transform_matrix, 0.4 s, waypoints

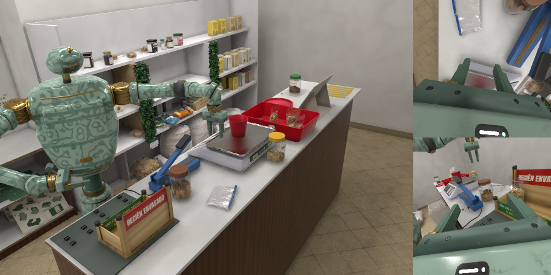R 388 -2 207, 10 99 -4, 100 -10 1, 100. L 406 598 273, 0 0 -100, -83 -56 0, 50. Base. Camera 1684 55 942, -84 32 -44, 39 92 -5
right matrix: -0.006 0.995 0.099 0.388 0.036 -0.098 0.994 -0.002 0.999 0.010 -0.035 0.207; gripper: 0.100
left matrix: 0.562 -0.827 0.005 0.406 -0.827 -0.562 -0.001 0.598 0.004 -0.003 -1.000 0.273; gripper: 0.050
base: 0.000 0.000 0.000

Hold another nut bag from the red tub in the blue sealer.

right matrix: -0.006 0.995 0.099 0.388 0.036 -0.099 0.994 -0.002 0.999 0.010 -0.035 0.207
left matrix: 0.577 -0.817 0.004 0.369 -0.817 -0.577 -0.001 0.680 0.003 -0.003 -1.000 0.273
